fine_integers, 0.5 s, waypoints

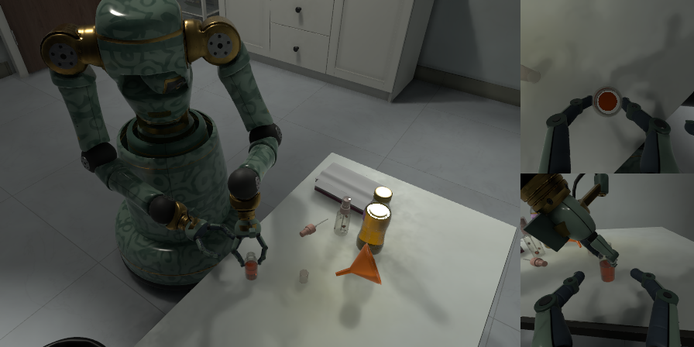R 451 132 63, 64 76 -13, 77 -64 0, 47, tips 0 -29 97, 0 29 97. L 490 185 46, 53 0 -85, 0 -100 0, 24, tips 0 18 96, 0 -18 97. Camera 1008 124 730, -76 12 -64, 16 99 0
45091,13217,6284,-18309,-8531,-15996,4676,0,-2889,9654,0,2877,9687,49043,18511,4573,-30204,33,-8639,2435,0,1769,9627,0,-1756,9669

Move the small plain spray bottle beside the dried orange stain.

45088,13230,6278,-18286,-8555,-16000,4593,0,-2910,9655,0,2910,9677,49036,18534,4544,-30184,-56,-8653,4397,0,2811,9627,0,-2730,9679
